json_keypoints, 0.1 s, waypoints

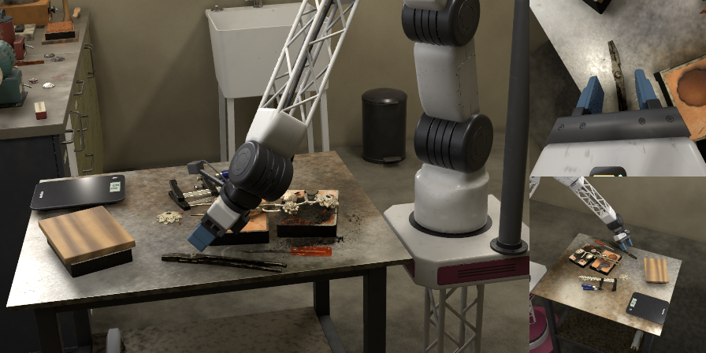R 692 391 61, 61 -26 -75, -39 -92 0, 50. Camera 768 1829 752, -13 -92 -37, -99 16 -5
{"arm": {"points": [618.8, 422.2, 150.7, 706.2, 423.3, 61.3, 678.4, 358.6, 61.0]}}

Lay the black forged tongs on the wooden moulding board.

{"arm": {"points": [620.2, 420.2, 144.1, 705.8, 418.7, 54.6, 681.8, 362.2, 53.6]}}
